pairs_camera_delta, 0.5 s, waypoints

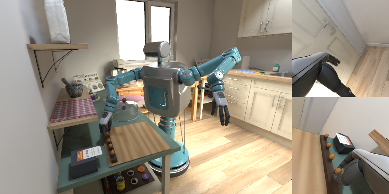R -244 230 930, 3 96 29, -43 28 -86, 5, tips 15 32 124, 16 61 125, 7 44 70. L 377 110 779, 3 95 30, -4 -30 95, 96, tips 15 12 123, 21 -106 124, 4 -106 125. Base. Camera 556, -2 -95 -30

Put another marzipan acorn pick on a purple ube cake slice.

R: position x=+16 y=-46 z=-2 rotation rx=+0.1 ry=+0.4 rz=+0.2 grip=-5 thumb thumb_x=+1 thumb_y=+11 thumb_z=-3 index index_x=+2 index_y=-10 index_z=-3 middle middle_x=+0 middle_y=+0 middle_z=-4 | L: position x=+0 y=+0 z=+0 rotation rx=-0.2 ry=+0.7 rz=+0.3 | base forward=+0 left=+0 turn_left=+0.0
